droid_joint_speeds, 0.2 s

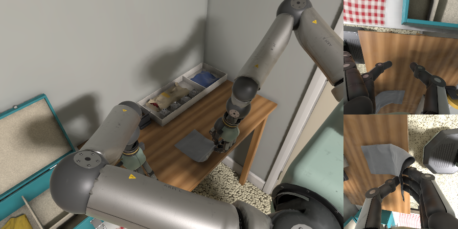R joints 117 21 -121 131 -62 -5 16, 422 -92 131, 21 -1 -98, -98 0 -21, 0, tips 0 -9 144, 23 7 146, 0 8 147, -23 8 146. L joints 111 35 -123 100 -65 10 -27, 560 218 120, 6 -1 -100, 100 1 6, 39, tips 0 30 145, 23 -102 130, 0 -27 146, -23 -103 129. Torso joints 704. Base. Camera 96 459 886, 53 -49 -69, -70 -71 -3

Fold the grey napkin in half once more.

[0.01, 0.09, 0.03, -0.27, 0.02, 0.34, -0.33, 1.00, 0.000, 0.000, 0.000, 0.000, 0.000, 0.000, 0.000, 0.000, 0.000, 0.000, 0.000, 0.000, 0.00, 0.00, 0.00, 0.00, 0.00, 0.00, 0.00, 0.69, 0.000, 0.000, 0.000, 0.000, 0.000, 0.000, 0.000, 0.000, 0.000, 0.000, 0.000, 0.000, 0.000, 0.000, 0.000, 0.00]
